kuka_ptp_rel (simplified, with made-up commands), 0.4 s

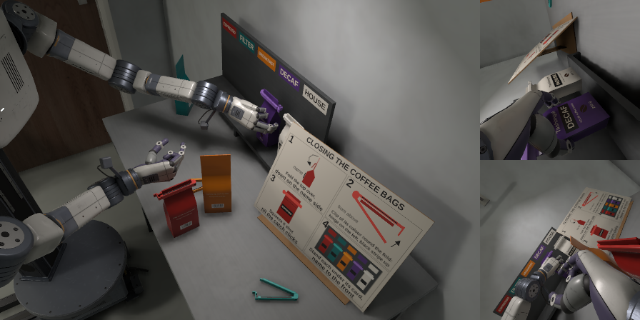R joints 71 42 -115 110 117 51 45, 535 -12 209, 26 96 9, 97 -26 0, 22, tips 15 21 124, 15 73 125, 7 44 74, -10 40 66, -21 39 59. L joints 45 18 -38 69 4 -33 -39, 803 186 149, 78 48 -40, -52 85 0, 62, tips 16 -9 124, 24 -85 125, 6 -85 125, -10 -42 56, -22 -42 51. Torso joints 715. Base. Camera 745 -743 891, -2 71 -71, 100 4 1

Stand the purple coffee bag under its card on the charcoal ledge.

R: PTP_REL {A1 0.00, A2 0.02, A3 0.00, A4 0.05, A5 0.00, A6 0.02, A7 -0.03}
R: GRIP(21.8)
L: PTP_REL {A1 -0.62, A2 -0.35, A3 -0.05, A4 -1.34, A5 -1.87, A6 2.26, A7 0.13}
L: GRIP(47.2)
L: SET_thumb({thumb_x -1.4, thumb_y 0.8, thumb_z 0.0})
L: SET_middle({middle_x -0.5, middle_y -0.3, middle_z 1.0})
